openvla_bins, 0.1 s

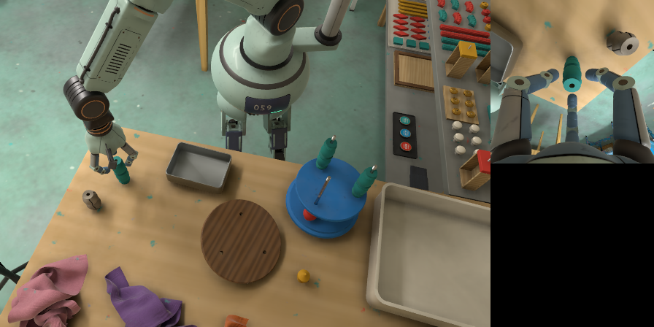R -348 -7 980, -6 52 85, -99 -13 1, 48, tips 0 -32 147, 28 16 146, -28 16 146. Base. Camera 962, 6 -52 -85

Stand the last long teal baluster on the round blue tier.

127 132 135 128 128 128 87 128 128 128 128 128 128 128 128 128 128 128 128
